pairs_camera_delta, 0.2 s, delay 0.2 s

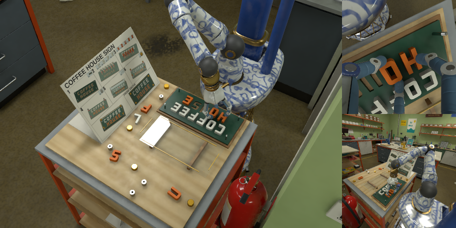R 200 -9 1487, 23 67 70, 4 71 -70, 55, tips 0 -33 147, 36 20 147, -28 17 147. Base. Camera 1209, 1 -62 -79

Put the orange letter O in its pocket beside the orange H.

position x=+0 y=+1 z=+2 grip=-15 thumb thumb_x=+0 thumb_y=+1 thumb_z=+0 index index_x=+0 index_y=+0 index_z=+0 middle middle_x=+0 middle_y=-1 middle_z=+0 | base forward=+0 left=+0 turn_left=+0.0
